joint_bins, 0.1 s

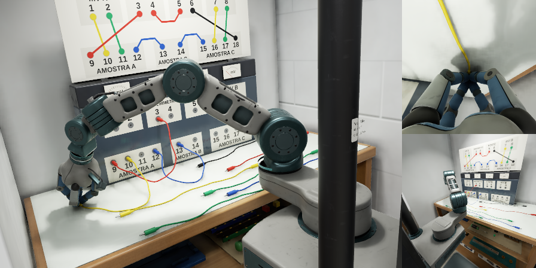R joints 2 -60 46 71 23 38 -23, 623 427 24, 45 15 -88, 37 87 34, 1, tips 0 -12 157, 14 0 157, 0 8 155, -10 0 155. Torso joints 582. Base. Camera -341 549 441, 83 -49 -28, -53 -84 -10

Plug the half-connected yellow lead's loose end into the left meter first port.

128 128 127 128 128 129 128 0 128 127 129 128 128 128 128 128 128 128 128 128 128 128 128 128
